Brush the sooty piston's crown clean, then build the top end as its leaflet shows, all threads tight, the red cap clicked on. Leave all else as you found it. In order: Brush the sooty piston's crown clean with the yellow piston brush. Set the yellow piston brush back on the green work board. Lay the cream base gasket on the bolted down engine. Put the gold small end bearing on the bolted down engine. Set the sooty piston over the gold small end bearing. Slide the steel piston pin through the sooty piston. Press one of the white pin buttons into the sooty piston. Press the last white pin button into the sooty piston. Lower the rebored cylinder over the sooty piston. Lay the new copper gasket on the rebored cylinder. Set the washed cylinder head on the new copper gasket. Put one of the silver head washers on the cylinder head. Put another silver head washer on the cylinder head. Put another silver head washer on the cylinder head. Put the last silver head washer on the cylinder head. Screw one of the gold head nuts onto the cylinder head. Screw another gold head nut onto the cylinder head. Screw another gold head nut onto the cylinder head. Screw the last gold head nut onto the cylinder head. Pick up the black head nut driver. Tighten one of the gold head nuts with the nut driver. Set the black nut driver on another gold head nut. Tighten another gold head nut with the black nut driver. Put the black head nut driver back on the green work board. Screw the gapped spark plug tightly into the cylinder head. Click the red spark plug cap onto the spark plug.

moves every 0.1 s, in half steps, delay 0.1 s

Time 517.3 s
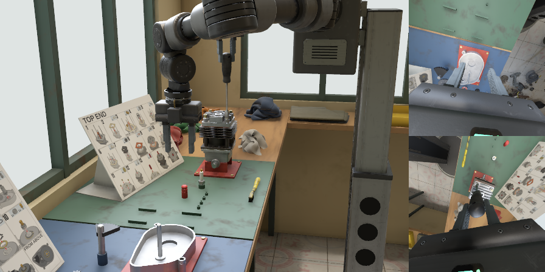C516 R519551660501600501404501473033e527461716 L483593541500600501597500477052e513504492

R502500502500538498500
R502500500500538500500
R502500500500538500500
R502500500500538498500
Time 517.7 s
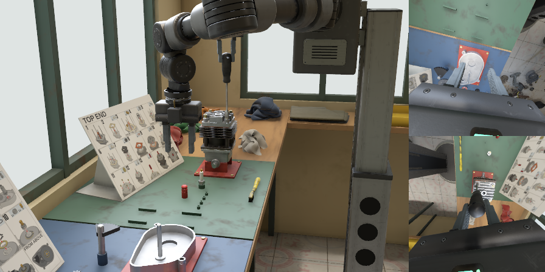C516 R519551660501600501400501494033e527462717 L483593541500600501597500477052e513504492

R502500500500536498500e502498500
R502500500500536498500
R502500500500538500500
R502500500500538500500
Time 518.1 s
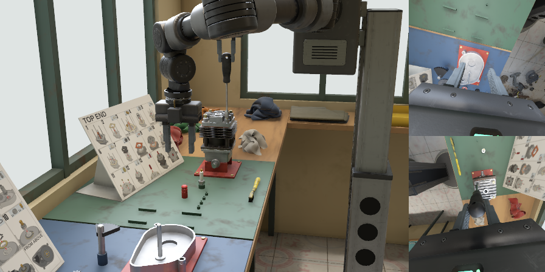C516 R519551660501600501402501517033e527462717 L483593541500600501597500477052e513504492

R500500500500538498500
R500500500500538498500e504490498
R500500500500538498500e509478495
R502500500500538500500
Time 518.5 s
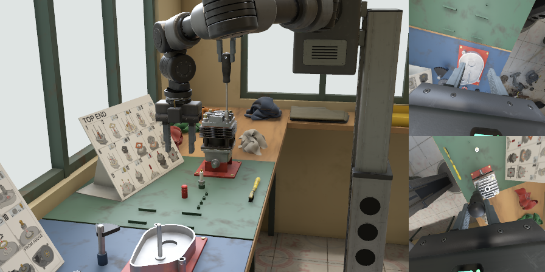C516 R519551660502600501409501541033e527462717 L483593541500600501597500477052e513504492

R502500500502538500500
R502500500500540500500
R500500502500538498500
R500500502500530500500
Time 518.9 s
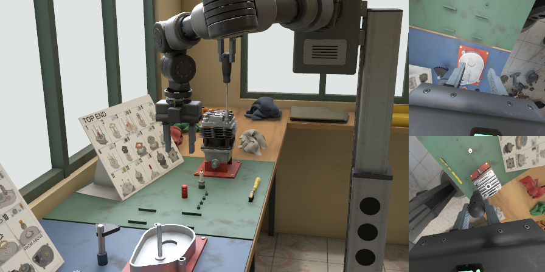C516 R519551660502600501421501562033e528460716 L483593541500600501597500477052e513504492

R500500500500520500500
R500500500500516500500
R500500500500514500500
R500500500500514500500
